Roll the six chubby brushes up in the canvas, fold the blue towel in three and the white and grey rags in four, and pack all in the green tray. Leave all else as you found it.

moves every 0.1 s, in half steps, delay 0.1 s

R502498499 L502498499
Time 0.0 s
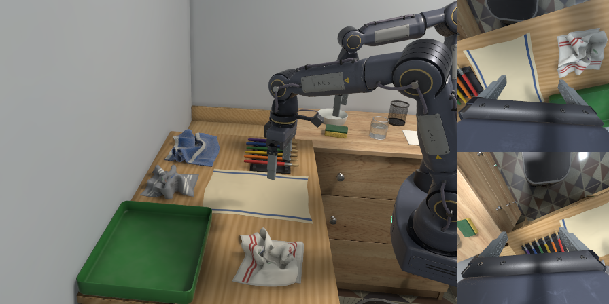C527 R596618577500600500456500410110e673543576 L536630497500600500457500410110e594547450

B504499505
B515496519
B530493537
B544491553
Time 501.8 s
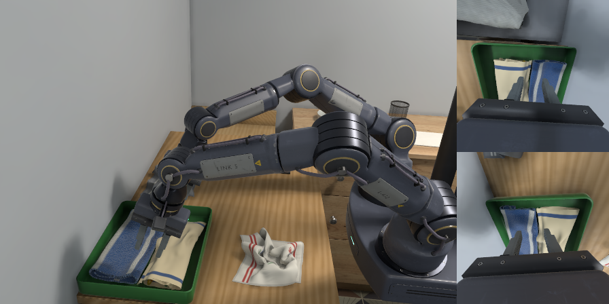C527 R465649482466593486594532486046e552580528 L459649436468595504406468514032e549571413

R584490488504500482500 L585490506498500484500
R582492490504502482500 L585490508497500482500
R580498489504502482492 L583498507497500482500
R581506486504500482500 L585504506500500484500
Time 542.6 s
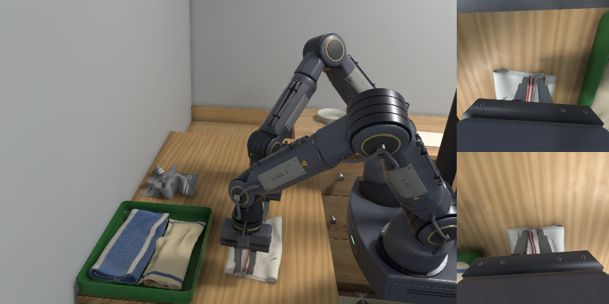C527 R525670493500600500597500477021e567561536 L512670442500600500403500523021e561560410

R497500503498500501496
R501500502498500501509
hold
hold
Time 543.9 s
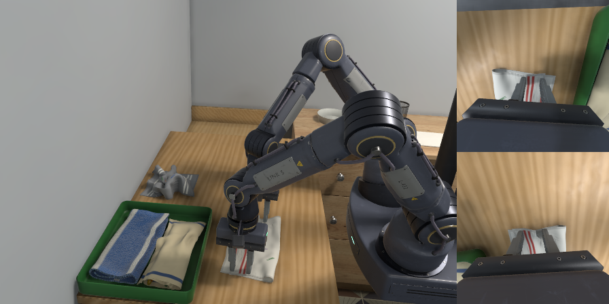C527 R523670493500600499597500477038e566561536 L509670442500600500403500523028e560561410

R499500502 L495500504
R499500502 L495498504
R498500501 L493498504
R496500501 L493500504
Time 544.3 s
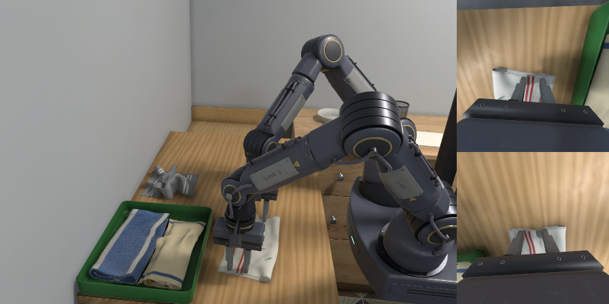C527 R522670494500600499597500477038e566561536 L508670443500600500403500523029e559561411

L495500504
R499500502 L495498504
hold
hold
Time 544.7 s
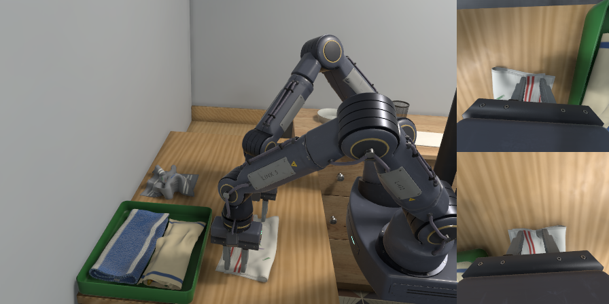C527 R522670494500600499597500477038e566562536 L506670444500600500403500523029e558562411

R500500500
hold
R502500499500500500504 L502498501500500500517
R502496501 L502496501
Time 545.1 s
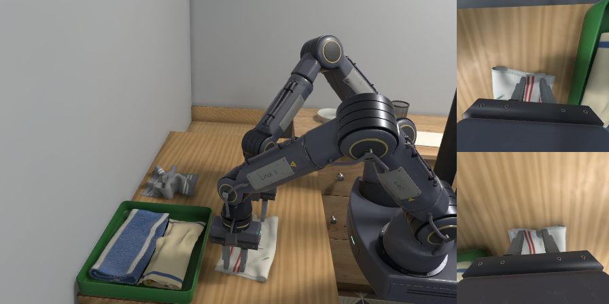C527 R521670494500600500597500477038e566562536 L506670444500600500403500523029e558562411

R502492501 L501490502
R502482501 L501482502
R502474501 L503474503
R501468510 L505470505500494500500
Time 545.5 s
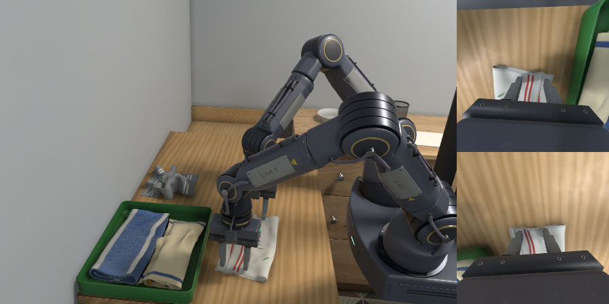C527 R521667494500600500597500477042e567560537 L506667444501600500403501523046e559561411

R499466521501498502500 L506468509500486500500
R498466538 L509472512500476500500
R499468548501496502500 L511476516498468501500
R496468555501496502500 L512476520498464501500
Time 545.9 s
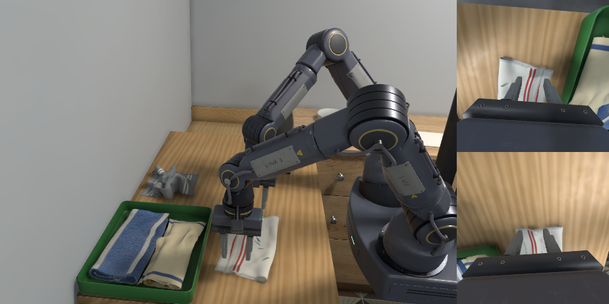C527 R521660500499600500598501479042e571557542 L508661446500600500400500507046e562557413

R495468557501494504500 L512476520500462500500
R495468557501494504500 L513476517500462500500
R496468555 L513476519500462500500
R496468555501496502500 L513478519500462500500
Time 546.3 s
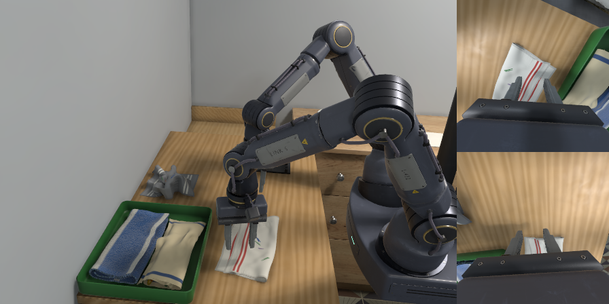C527 R520653512497600500598503482042e577554550 L510656450500600500402500480046e565554415

R494468555501496504500 L513478519500462500500
R494472553501496504500 L513480519500464500500
R495476551501496502500 L513484519500464500500
R494482545 L512488520500462500500
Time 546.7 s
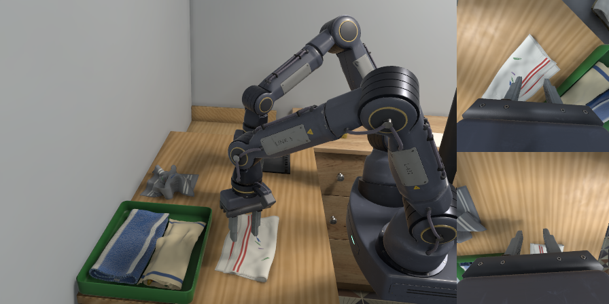C527 R518648522495600500599505485042e581552554 L512653453500600500409500458046e568552417

R492488539501500502500 L512490520500462500500
R491492536 L511492518500464500500
R491492536501500502500 L512494520500462500500
R492494538501500502500 L512494522500462500500
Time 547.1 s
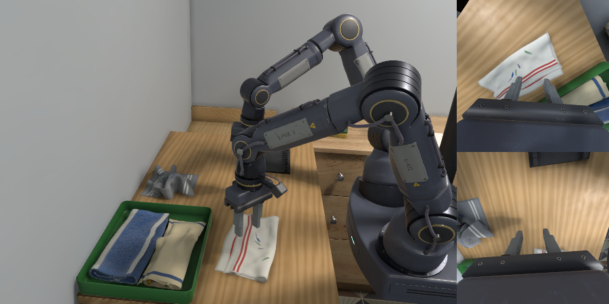C527 R516646531494600500599506485042e584552559 L514651458500600500427500432046e569550421

R491494536 L512496520500464500500
R491494536501500502500 L512494520500464500500
R491492536 L513494519500462500500
R491492536501500502500 L513496519500462500500
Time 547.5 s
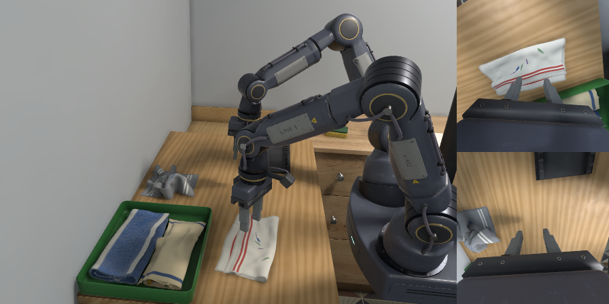C527 R514645539493600501599507486042e585552562 L517650462500600500448500415046e570549424

R491494536501500502500 L512496520500464500500
R492494533501500502500 L511496518500466500500
R493494527501500502500 L510496514500472500500
R496494518 L509496510500480500500
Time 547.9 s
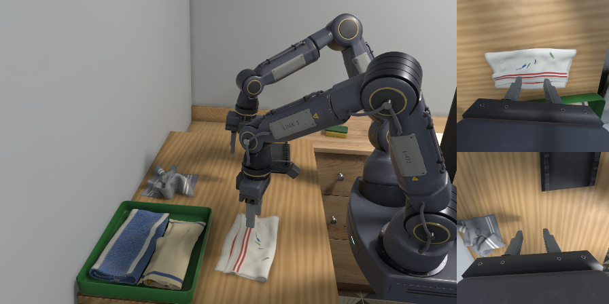C527 R512644545492600501599508486042e586552563 L518650465500600500468500405046e571548426

R499498511 L505496505500488500500
R502498506 L503498503
hold
R502498499
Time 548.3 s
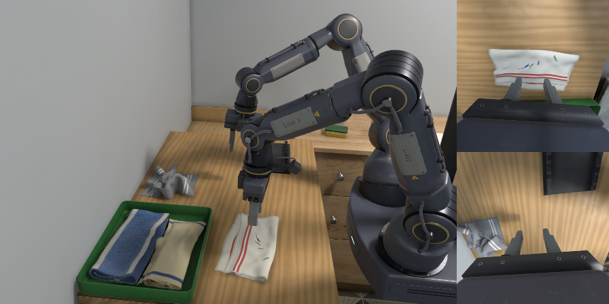C527 R512643547492600501599508486042e586552564 L519649467501600500475500403046e572548427

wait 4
R501498498
hold
hold
hold
L505502496500500500540
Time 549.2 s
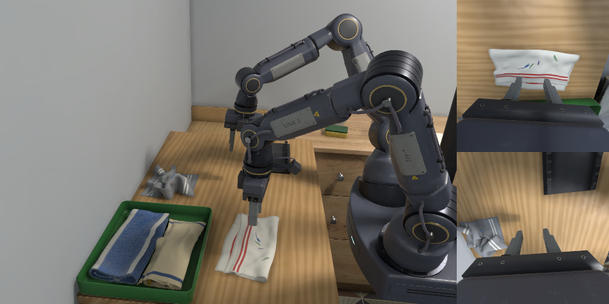C527 R512643547492600501599508486042e586552564 L519649467501600500475500403046e571548427

L509508494500500500540
L513516488501500502540
L521524484501500502540
L525532479500500500540
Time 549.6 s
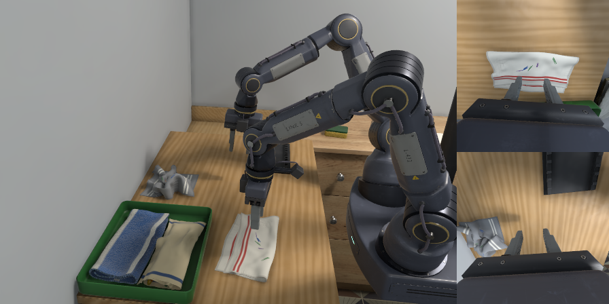C527 R512643547492600501599508486042e586552564 L521653465500600500475500403055e572548426

L529538476500502500535
L530540473
L531538475
L524534481
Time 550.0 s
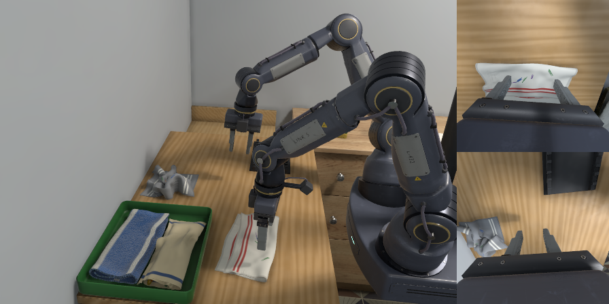C527 R512643547492600501599508486042e586552564 L527661459500600500474500403090e572548425

L517528487
L510522491
L505518496
L502518499
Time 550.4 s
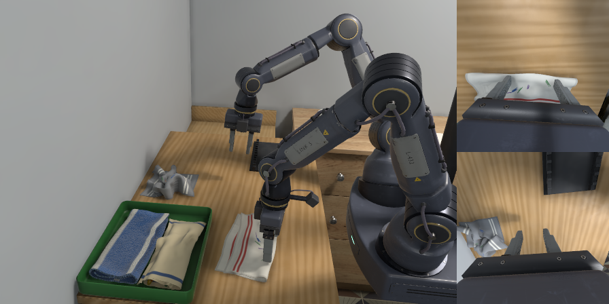C527 R512643547492600501599508486042e586552564 L529666457500600500474500403090e571549425

L500516500
L496510501
L490504503
L488500503
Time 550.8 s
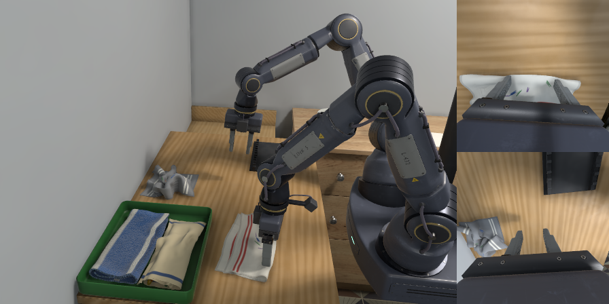C527 R512643547492600501599508486042e586552564 L528669458500600500474500403090e568550426

L488498503
L488498503
L488500503
L490500503
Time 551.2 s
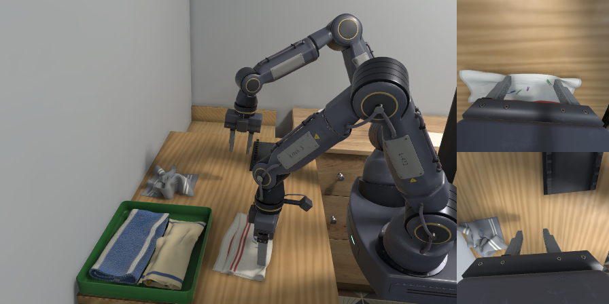C527 R512643547492600501599508486042e586552564 L525669459500600500474500403090e566551427

L492498502
L494498502
hold
hold
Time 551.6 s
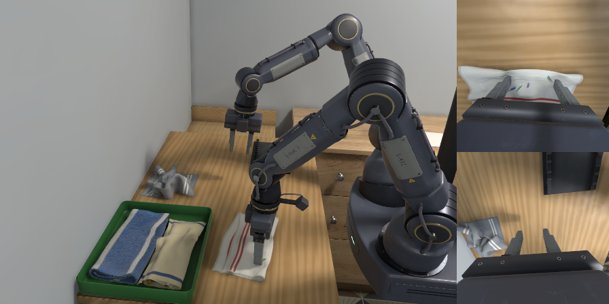C527 R512643547492600501599508486042e586552564 L524669459500600500474500403090e566552427

hold
L500494500500500500493
L500490500
L499482502
L497476503
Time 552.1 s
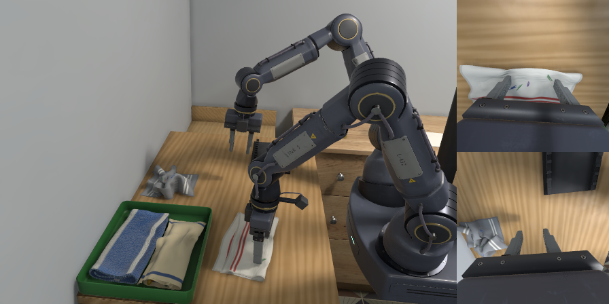C527 R512643547492600501599508486042e586552564 L523667459500600500474500403090e566551427

L491478511
L486484518
L482492526
L479498529500498500493
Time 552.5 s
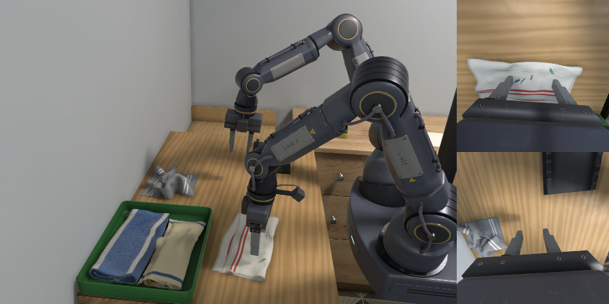C527 R512643547492600501599508486042e586552564 L521664462500600500474500403083e567551427

L479502529
L481504528500498500493
L486508518
L496514507500500500493
